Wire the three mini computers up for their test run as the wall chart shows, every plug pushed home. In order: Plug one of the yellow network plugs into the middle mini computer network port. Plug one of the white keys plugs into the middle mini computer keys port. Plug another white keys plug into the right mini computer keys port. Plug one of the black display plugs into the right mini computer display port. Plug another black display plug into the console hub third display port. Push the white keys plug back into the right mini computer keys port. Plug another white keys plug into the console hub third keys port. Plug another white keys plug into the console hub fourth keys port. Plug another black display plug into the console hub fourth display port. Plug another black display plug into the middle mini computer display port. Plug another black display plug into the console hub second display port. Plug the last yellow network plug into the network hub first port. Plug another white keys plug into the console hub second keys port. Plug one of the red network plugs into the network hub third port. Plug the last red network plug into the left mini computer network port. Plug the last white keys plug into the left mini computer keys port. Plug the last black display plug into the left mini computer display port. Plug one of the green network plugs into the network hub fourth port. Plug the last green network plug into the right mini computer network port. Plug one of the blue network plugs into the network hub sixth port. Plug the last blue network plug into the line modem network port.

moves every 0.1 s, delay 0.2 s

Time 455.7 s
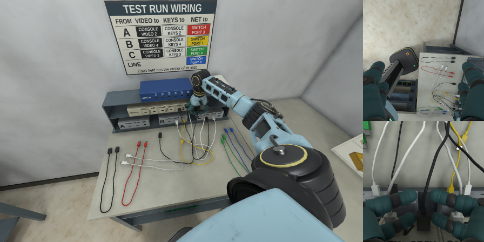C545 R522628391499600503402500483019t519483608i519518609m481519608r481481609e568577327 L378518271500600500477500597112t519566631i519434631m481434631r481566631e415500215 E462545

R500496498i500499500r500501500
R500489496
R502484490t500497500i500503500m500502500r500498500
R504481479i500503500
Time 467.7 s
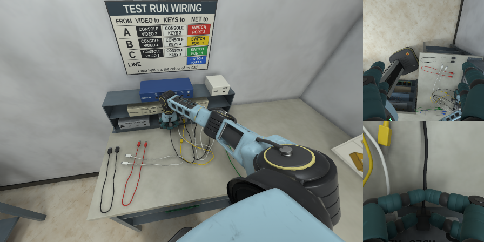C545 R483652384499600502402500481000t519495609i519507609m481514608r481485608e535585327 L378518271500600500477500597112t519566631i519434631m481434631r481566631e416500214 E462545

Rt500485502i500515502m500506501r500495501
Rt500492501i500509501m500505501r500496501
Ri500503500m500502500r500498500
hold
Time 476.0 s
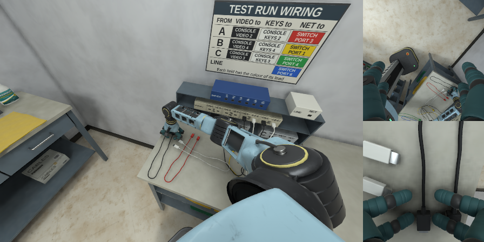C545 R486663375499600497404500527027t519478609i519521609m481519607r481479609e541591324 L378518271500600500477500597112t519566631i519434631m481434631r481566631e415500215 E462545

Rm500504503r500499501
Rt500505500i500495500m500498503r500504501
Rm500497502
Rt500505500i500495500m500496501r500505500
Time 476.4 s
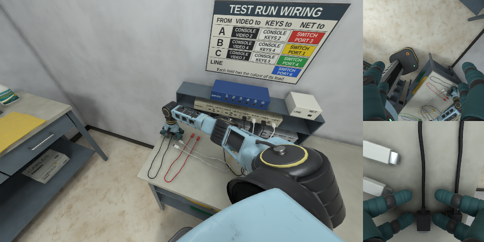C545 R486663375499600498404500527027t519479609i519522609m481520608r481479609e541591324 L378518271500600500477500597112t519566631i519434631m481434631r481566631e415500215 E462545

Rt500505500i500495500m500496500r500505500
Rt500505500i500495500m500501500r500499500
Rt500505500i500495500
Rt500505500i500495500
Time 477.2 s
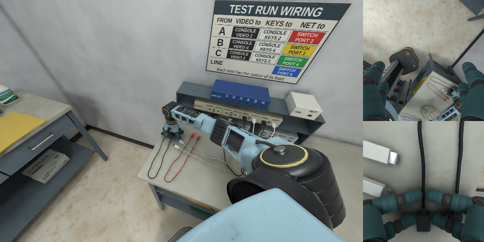C545 R486663375499600497404500527001t519492609i519509609m481517608r481482608e541591324 L378518271500600500477500597112t519566631i519434631m481434631r481566631e415500215 E462545

Rt500505500i500495500
Rt500503498i500496497m500496499r500504499
Rt500507493i500488490m500488493r500512493
Rt500512489i500482484m500482487r500518487
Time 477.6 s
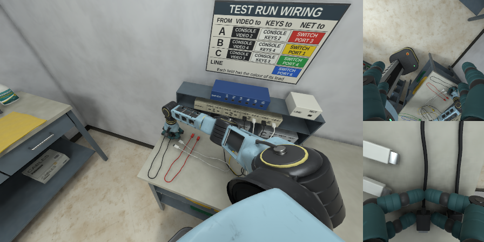C545 R486663375499600497404500527000t519494611i519508611m481517609r481482609e541591324 L378518271500600500477500597112t519566631i519434631m481434631r481566631e415500215 E462545

Rt500512488i500481482m500482486r500518486
hold
Rt500512489
hold
Ri500482484
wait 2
R501494498
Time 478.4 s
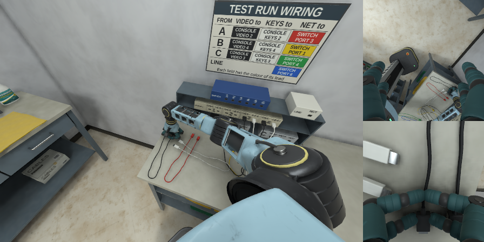C545 R486663375499600497404500527000t519495609i519507609m481514608r481485608e541591324 L378518271500600500477500597112t519566631i519434631m481434631r481566631e416500215 E462545

R501488498
R501478497
R502470496
R503460495
R504453494
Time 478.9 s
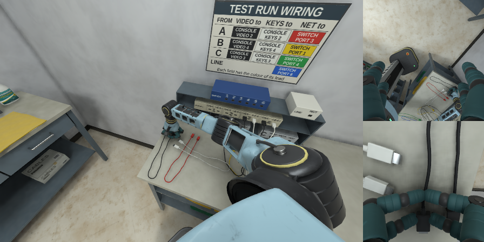C545 R487660374499600497404500527000t519495609i519507609m481514608r481485608e543591324 L378518271501600500477500597112t519566631i519434631m481434631r481566631e416500215 E462545

R505445492500500500500
R507440490500501500500e518483508
R514438488501501500500
R522440485
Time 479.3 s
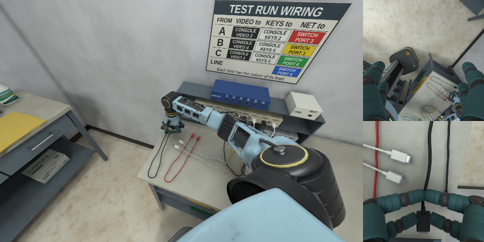C545 R488645373499600498404500527000t519495609i519507609m481514608r481485608e549588326 L378518271501600500477500597112t519566631i519434631m481434631r481566631e416500215 E462545

R536450481500501499500
R548462479500501499500
R557475479500502499500
R562484480500502499500
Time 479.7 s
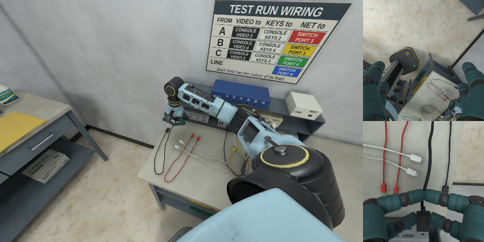C545 R494625368499600500404499528000t519495609i519507609m481514608r481485608e559582328 L378518271501600500477500597112t519566631i519434631m481434631r481566631e416500215 E462545

R566492483500501499500
R567497487500501499500
R567502492500501499500
R567505496500501499500
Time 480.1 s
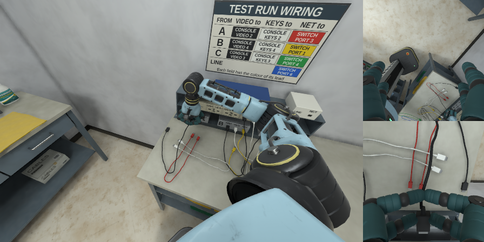C545 R514619362499600501405498530000t519495609i519507609m481514608r481485608e580574323 L378518271501600500477500597112t519566631i519434631m481434631r481566631e415500215 E462545

R566508500e525422474
R565508503501501499500i500482483e514435476
R559510510
R551512516
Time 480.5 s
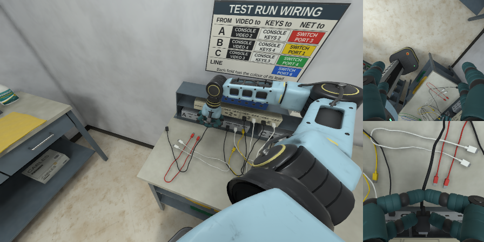C545 R539621361500600502405499531000t519495609i519507609m481514608r481485608e596543312 L378518271500600500477500597112t519566631i519434631m481434631r481566631e415500216 E462545

R537514522
R525514524
R515512521
R509509516
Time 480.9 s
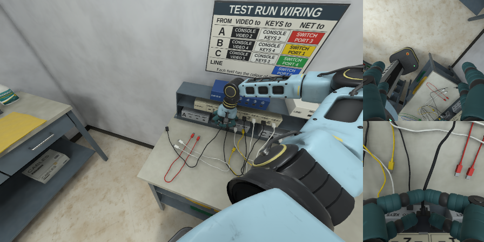C545 R555625367500600503405499532000t519495609i519507609m481514608r481485608e597539310 L378518271500600500477500597112t519566631i519434631m481434631r481566631e415500215 E462545

R504505509
hold
hold
hold
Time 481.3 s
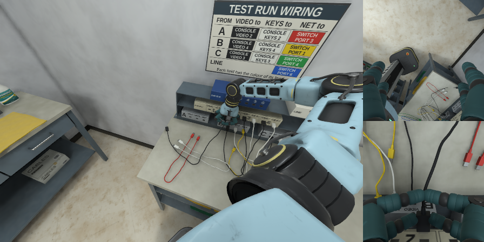C545 R559629373500600502405499532000t519495609i519507609m481514608r481485608e597544311 L378518271500600500477500597112t519566631i519434631m481434631r481566631e415500215 E462545

hold
R500497500
R500496502500501499500
R501496503
R501497502
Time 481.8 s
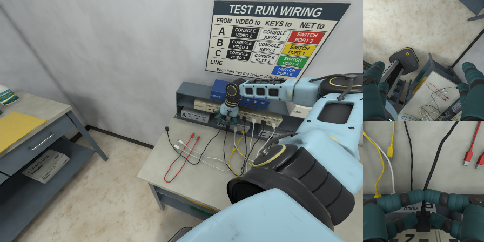C545 R559629373500600503405499532000t519495609i519507609m481514608r481485608e597545312 L378518271500600500477500597112t519566631i519434631m481434631r481566631e415500215 E462545

R501498503
R502499504
R502499505
R502499505
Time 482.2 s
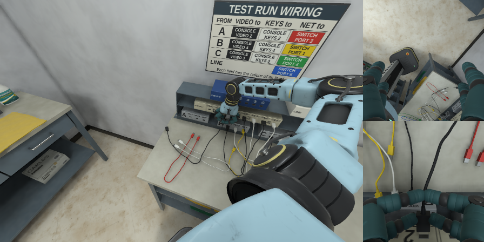C545 R559628375501600503405500532000t519495609i519507609m481514608r481485608e596546312 L378518271500600500477500597112t519566631i519434631m481434631r481566631e415500215 E462545

R502497503
R501496502
R501495502
R502497504
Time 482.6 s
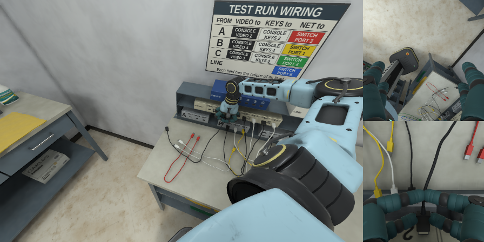C545 R560628377501600502405500532000t519495609i519507609m481514608r481485608e596548313 L378518271500600500477500597112t519566631i519434631m481434631r481566631e415500215 E462545

R503498506
R503498507
R504498508
R504499508
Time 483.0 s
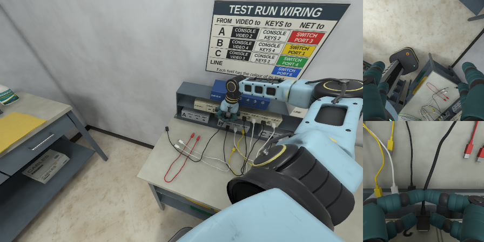C545 R560627378501600502405500532000t519495609i519507609m481514608r481485608e596549314 L378518271500600500477500597112t519566631i519434631m481434631r481566631e415500216 E462545

R504500508
hold
R501500501
R500499497
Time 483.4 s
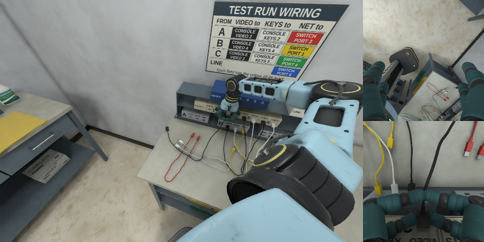C545 R561627380501600503405500532000t519495609i519507609m481514608r481485608e596551315 L378518271501600500477500597112t519566631i519434631m481434631r481566631e415500217 E462545

R500499497
R500498497
hold
hold
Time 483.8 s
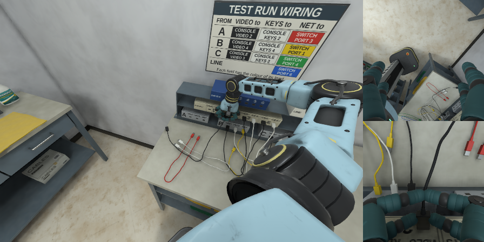C545 R560628379501600503405500532000t519495609i519507609m481514608r481485608e596550314 L378518271500600500477500597112t519566631i519434631m481434631r481566631e415500215 E462545

hold
R500498498t500510491i500485486m500485488r500516488
Rt500500496i500495493m500493494r500508494
Rt500490499i500508499m500502500r500499500
Rt500486501i500514501m500506501r500495501
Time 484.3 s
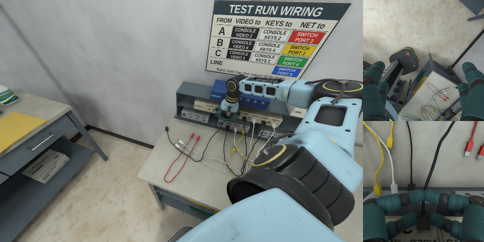C545 R560627379501600502405500532000t519495609i519507609m481514608r481485608e596549313 L378518271500600500477500597112t519566631i519434631m481434631r481566631e415500215 E462545

Rt500486502i500515502m500506501r500495501
Rt500492501i500509501m500505501r500495501
Rt500497500i500503500m500502500r500498500
hold
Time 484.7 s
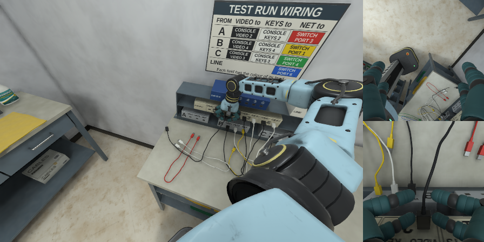C545 R560627379501600503405500532022t519480609i519519609m481520609r481480609e596549313 L378518271500600500477500597112t519566631i519434631m481434631r481566631e415500215 E462545

R500496498t500501500m500499500r500501500
R499490496
R497485491t500501499i500498499m500498499r500502499
R494482482t500501500i500499500m500499500r500501500
R493483470500501501500
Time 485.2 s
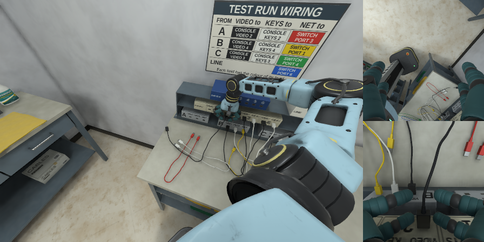C545 R560626379501600503405500532024t519480609i519521609m481521609r481479609e596548313 L378518271500600500477500597112t519566631i519434631m481434631r481566631e415500215 E462545

R495486458499503501500
R503494448497508501500
R512503441495515502500
R517519444495517503500
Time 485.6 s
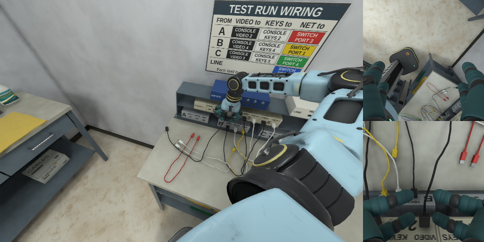C545 R558621368501600503406500534023t519481609i519520609m481520609r481480609e598534307 L378518271500600500477500597112t519566631i519434631m481434631r481566631e415500215 E462545

R515538456496515503500
R511553470497510502500
R506558483
R503554491
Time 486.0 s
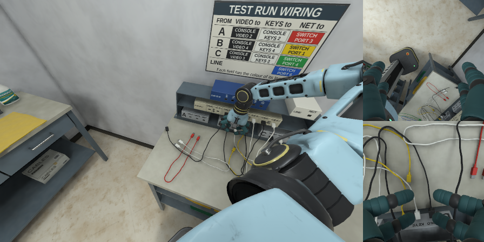C545 R563626353499600499413499549023t519481609i519520609m481520609r481480609e599528302 L378518271500600500477500597112t519566631i519434631m481434631r481566631e415500216 E462545

R502546494
R501536494
R501527495
R500518497
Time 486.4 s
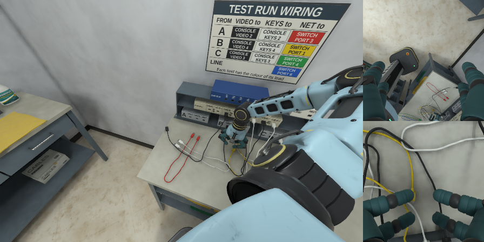C545 R565645348498600497415500553023t519481609i519520609m481520609r481480609e598536307 L378518271500600500477500597112t519566631i519434631m481434631r481566631e415500215 E462545

hold
hold
hold
hold
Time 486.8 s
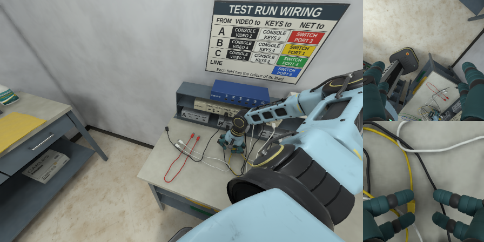C545 R565653348498600497415500552023t519481609i519520609m481520609r481480609e598541309 L378518271500600500477500597112t519566631i519434631m481434631r481566631e415500215 E462545

R502504498500502500500
R504509497500503500500
R506513497500504500500
R507513497500504500500
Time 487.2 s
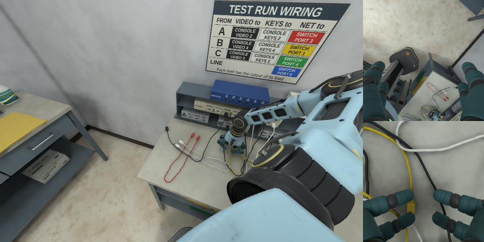C545 R565654348498600497415500553023t519481609i519520609m481520609r481480609e598542310 L378518271500600500477500597112t519566631i519434631m481434631r481566631e415500215 E462545

R509511496500504500500
R510509496500504500500
R510507495500504500500
R509506496
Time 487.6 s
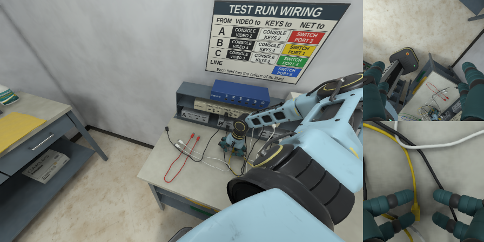C545 R568659347498600497418500557023t519481609i519520609m481520609r481480609e598544310 L378518271500600500477500597112t519566631i519434631m481434631r481566631e415500215 E462545

R506507497
R503508498
R501507498
R500505499
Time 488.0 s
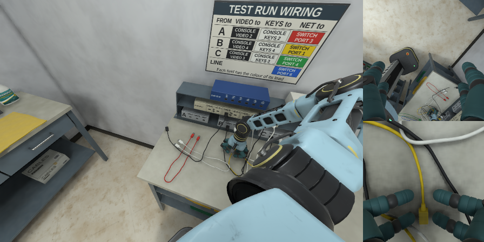C545 R570661346498600497420500560023t519481609i519520609m481520609r481480609e598545310 L378518271500600500477500597112t519566631i519434631m481434631r481566631e415500215 E462545

hold
R500501499
hold
hold
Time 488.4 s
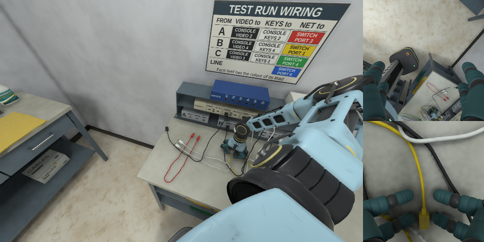C545 R571663346498600497420500560023t519481609i519520609m481520609r481481609e598546311 L378518271500600500477500597112t519566631i519434631m481434631r481566631e415500215 E462545

Rm500500501
Rr500499501
hold
R499502499500499500500
Rt500505500i500495500m500495500r500504500
hold
Rt500505500i500495500r500504500
